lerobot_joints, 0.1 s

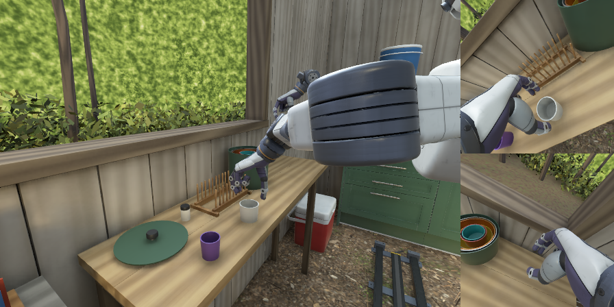R joints 72 48 -42 94 67 -85 38, 631 -263 286, 1 26 -97, 100 0 1, 38, tips 15 21 125, 24 73 126, 6 73 125, -10 41 66, -21 39 60. L joints 87 62 -100 121 47 -64 71, 527 241 90, 0 0 -100, -100 0 0, 72, tips 15 -3 125, 24 -90 125, 6 -91 125, -10 -40 66, -21 -39 60. Torso joints 655. Base. Camera 226 785 362, 55 -80 -24, -82 -57 0
{"right_j1.pos": 71.6, "right_j2.pos": 48.5, "right_j3.pos": -42.2, "right_j4.pos": 93.7, "right_j5.pos": 66.7, "right_j6.pos": -85.4, "right_j7.pos": 38.4, "right_grip.pos": 39, "right_thumb_x.pos": 15.1, "right_thumb_y.pos": 20.7, "right_thumb_z.pos": 124.6, "right_index_x.pos": 23.5, "right_index_y.pos": 73.3, "right_index_z.pos": 125.8, "right_middle_x.pos": 6.5, "right_middle_y.pos": 73.2, "right_middle_z.pos": 125.4, "right_ring_x.pos": -9.7, "right_ring_y.pos": 40.6, "right_ring_z.pos": 65.9, "right_little_x.pos": -21.4, "right_little_y.pos": 39.2, "right_little_z.pos": 59.7, "left_j1.pos": 87.2, "left_j2.pos": 62.3, "left_j3.pos": -100.0, "left_j4.pos": 120.9, "left_j5.pos": 47.1, "left_j6.pos": -63.8, "left_j7.pos": 71.1, "left_grip.pos": 75, "left_thumb_x.pos": 15.0, "left_thumb_y.pos": -3.1, "left_thumb_z.pos": 124.5, "left_index_x.pos": 24.0, "left_index_y.pos": -90.3, "left_index_z.pos": 125.4, "left_middle_x.pos": 6.4, "left_middle_y.pos": -90.5, "left_middle_z.pos": 125.1, "left_ring_x.pos": -9.7, "left_ring_y.pos": -40.4, "left_ring_z.pos": 66.3, "left_little_x.pos": -21.3, "left_little_y.pos": -39.3, "left_little_z.pos": 59.7, "t1.pos": 655.4, "forward.pos": 0.0, "left.pos": 0.0, "turn_left.pos": 0.0}

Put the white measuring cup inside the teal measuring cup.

{"right_j1.pos": 71.6, "right_j2.pos": 48.5, "right_j3.pos": -42.2, "right_j4.pos": 93.7, "right_j5.pos": 66.6, "right_j6.pos": -85.4, "right_j7.pos": 38.5, "right_grip.pos": 39, "right_thumb_x.pos": 15.2, "right_thumb_y.pos": 20.5, "right_thumb_z.pos": 124.6, "right_index_x.pos": 23.5, "right_index_y.pos": 73.1, "right_index_z.pos": 125.8, "right_middle_x.pos": 6.4, "right_middle_y.pos": 73.5, "right_middle_z.pos": 126.0, "right_ring_x.pos": -9.8, "right_ring_y.pos": 40.6, "right_ring_z.pos": 66.0, "right_little_x.pos": -21.2, "right_little_y.pos": 39.2, "right_little_z.pos": 59.8, "left_j1.pos": 87.0, "left_j2.pos": 62.2, "left_j3.pos": -100.1, "left_j4.pos": 120.7, "left_j5.pos": 46.9, "left_j6.pos": -63.7, "left_j7.pos": 71.1, "left_grip.pos": 75, "left_thumb_x.pos": 15.4, "left_thumb_y.pos": -3.1, "left_thumb_z.pos": 124.7, "left_index_x.pos": 23.9, "left_index_y.pos": -90.5, "left_index_z.pos": 125.3, "left_middle_x.pos": 6.3, "left_middle_y.pos": -90.3, "left_middle_z.pos": 125.1, "left_ring_x.pos": -9.7, "left_ring_y.pos": -40.4, "left_ring_z.pos": 66.4, "left_little_x.pos": -21.1, "left_little_y.pos": -39.3, "left_little_z.pos": 59.8, "t1.pos": 655.3, "forward.pos": 0.0, "left.pos": 0.0, "turn_left.pos": 0.0}
